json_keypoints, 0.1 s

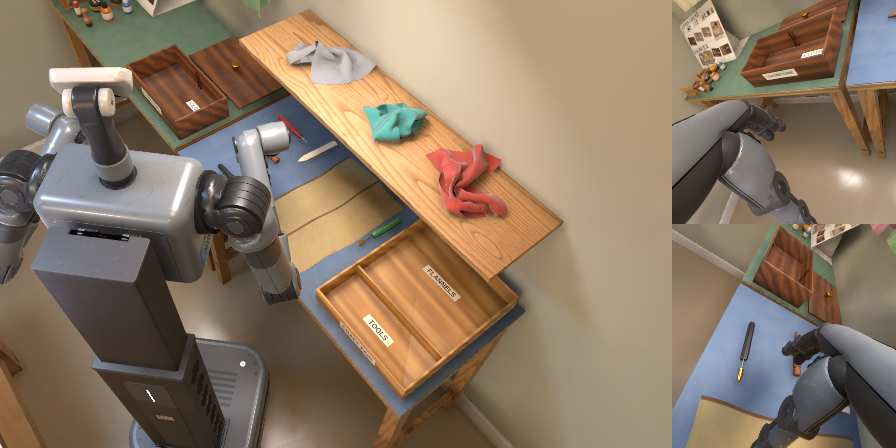R 428 -173 1012, -8 -5 -100, 87 49 -9, 96, tips 17 -13 122, 29 106 123, 6 107 125, -18 107 121. L 417 304 1013, -8 0 -100, -100 0 8, 96, tips 17 13 122, 29 -106 123, 6 -107 125, -18 -107 121. Base. Camera -591 -439 2259, 57 2 -82, 12 -99 5
{"right": {"points": [437.4, -167.0, 1131.4, 377.8, -201.5, 1017.2, 478.3, -144.5, 1006.5], "thumb": [16.9, -12.8, 121.9], "index": [29.1, 106.0, 123.5], "middle": [5.6, 107.1, 124.6], "ring": [-18.0, 106.9, 121.0]}, "left": {"points": [427.2, 304.5, 1132.4, 359.2, 304.5, 1017.7, 474.8, 303.9, 1007.9], "thumb": [16.9, 12.7, 121.9], "index": [29.1, -106.0, 123.5], "middle": [5.6, -106.9, 124.6], "ring": [-18.0, -107.0, 121.0]}, "base": [0.0, 0.0, 0.000]}

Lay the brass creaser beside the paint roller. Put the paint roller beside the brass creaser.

{"right": {"points": [436.9, -167.8, 1131.3, 377.4, -202.3, 1017.1, 477.9, -145.3, 1006.4], "thumb": [16.8, -12.7, 121.9], "index": [29.1, 105.9, 123.5], "middle": [5.6, 107.0, 124.6], "ring": [-18.0, 106.8, 121.1]}, "left": {"points": [427.0, 304.3, 1132.5, 359.0, 304.3, 1017.9, 474.6, 303.8, 1008.1]}, "base": [0.0, 0.0, -0.123]}
